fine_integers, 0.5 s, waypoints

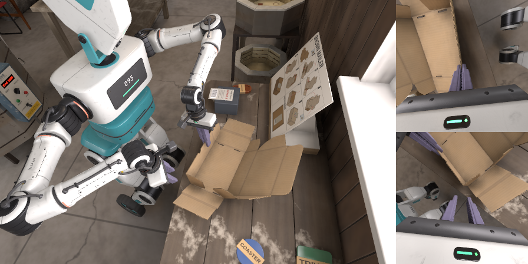R 397 -177 868, 7 32 -95, 69 -70 -18, 30. L 431 38 815, 18 0 -98, -98 0 -18, 2. Base. Camera 716 -472 1634, -33 52 -79, 89 45 -7
39667,-17735,86817,-26523,-10540,-2661,2958,43130,3761,81477,-21250,21242,-1936,237,0,0,0

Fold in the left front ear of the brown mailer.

41429,-12760,86752,-24634,-19537,-2321,2958,43191,3779,81280,-21327,21271,-1871,0,-7,2,2
